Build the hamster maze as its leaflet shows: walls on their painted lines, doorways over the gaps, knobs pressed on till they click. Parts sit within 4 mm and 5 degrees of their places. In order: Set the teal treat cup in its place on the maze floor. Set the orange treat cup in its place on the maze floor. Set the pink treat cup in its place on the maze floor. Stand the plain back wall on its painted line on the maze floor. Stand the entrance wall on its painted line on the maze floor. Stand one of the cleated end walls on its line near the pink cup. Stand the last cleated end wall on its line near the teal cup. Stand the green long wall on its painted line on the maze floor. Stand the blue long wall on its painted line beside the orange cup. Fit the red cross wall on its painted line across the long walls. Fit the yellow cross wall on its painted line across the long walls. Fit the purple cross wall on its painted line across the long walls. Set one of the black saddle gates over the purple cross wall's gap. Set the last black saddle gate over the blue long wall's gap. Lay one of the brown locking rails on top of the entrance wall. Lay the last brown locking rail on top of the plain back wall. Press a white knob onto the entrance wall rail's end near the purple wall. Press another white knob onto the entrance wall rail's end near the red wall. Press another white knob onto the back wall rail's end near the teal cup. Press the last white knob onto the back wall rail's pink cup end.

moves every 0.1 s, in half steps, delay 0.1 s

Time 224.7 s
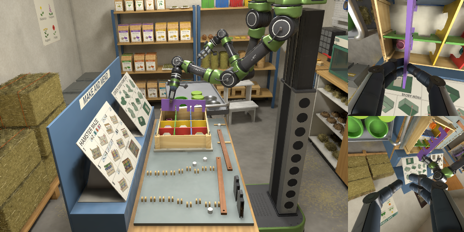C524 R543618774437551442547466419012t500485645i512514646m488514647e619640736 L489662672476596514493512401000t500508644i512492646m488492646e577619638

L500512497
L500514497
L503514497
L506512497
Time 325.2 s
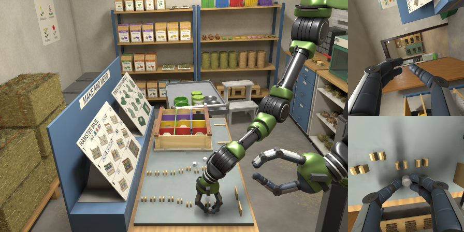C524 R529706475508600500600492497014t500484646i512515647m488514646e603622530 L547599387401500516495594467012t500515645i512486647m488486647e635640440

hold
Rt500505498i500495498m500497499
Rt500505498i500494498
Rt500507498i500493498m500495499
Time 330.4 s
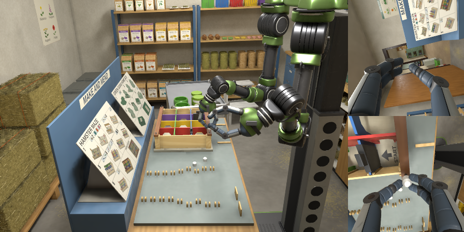C524 R541672598508600499600492496010t500486645i512515647m488512646e626643637 L528599455401500516495594467012t500515645i512486647m488486647e617640507

R503498500
R503500503
R503506506
R503512506
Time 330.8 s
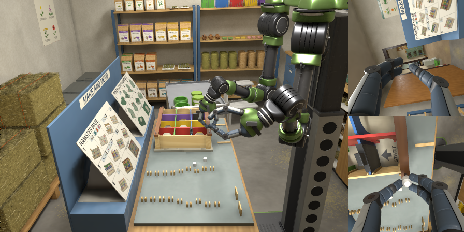C524 R541672597508600500600492496010t500486645i512515647m488512646e626643637 L529599455401500516495594467012t500515645i512486647m488486647e617640507

R503510503
L503498503
hold
hold
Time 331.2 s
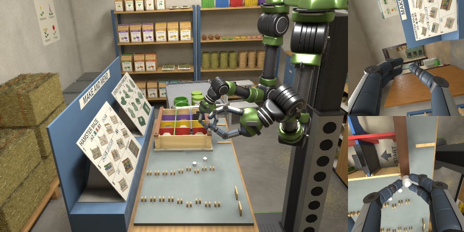C524 R541674597508600500600492496010t500486645i512515647m488512646e627643637 L528599455401500516495594467012t500515645i512486647m488486647e617640507

hold
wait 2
R501504501
R501508501501500499500
R501512501
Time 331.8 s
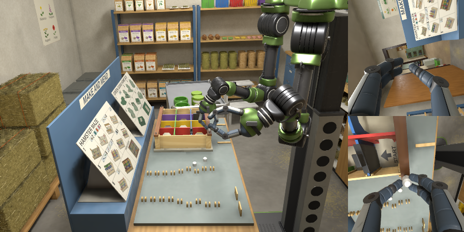C524 R541674597508600500600492496010t500486645i512515647m488512646e627643637 L528599455401500516495594467012t500515645i512486647m488486647e617640507

R501514501
R501514501
R503514503
R503510503
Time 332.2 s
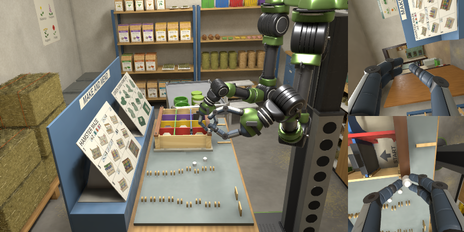C524 R541677597509600500600491496010t500486645i512515647m488512646e627643637 L528599455401500516495594467012t500515645i512486647m488486647e617640507

R503508503
hold
hold
hold
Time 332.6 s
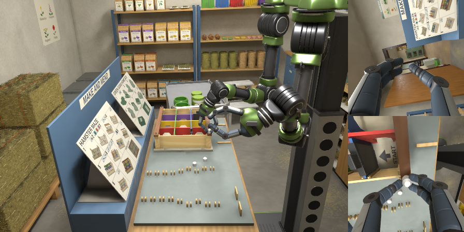C524 R541678597509600500600491496010t500486645i512515647m488512646e627643637 L529599455401500516495594467012t500515645i512486647m488486647e617640507

hold
Ri500491497m500497499
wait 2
Rt500513495i500486494m500492497
Rt500521489i500479490m500485493
R501502501t500524487i500477489m500482492
R504508502
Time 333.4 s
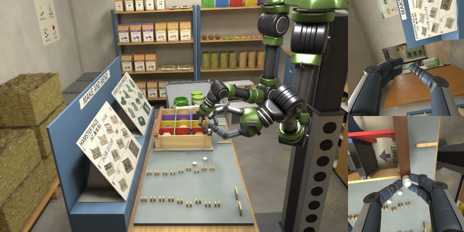C524 R541678597509600500600491496009t500486645i512514646m488511646e627643637 L528599455401500516495594467012t500515645i512486647m488486647e617640507

R504514502i500477489m500484493
R506518503t500522489
R506524503t500525486i500474487m500482491
R507528502t500528484i500471485m500479490
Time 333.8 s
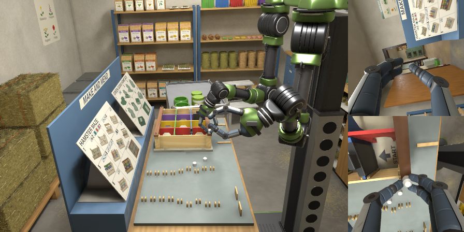C524 R541679597508600500600492496007t500488644i512514646m488510645e627643637 L529599455401500516495594467012t500515645i512486647m488486647e617640507

R506528503t500532479m500476487
R508526503i500471486m500478488
Rt500530481
Rm500494497
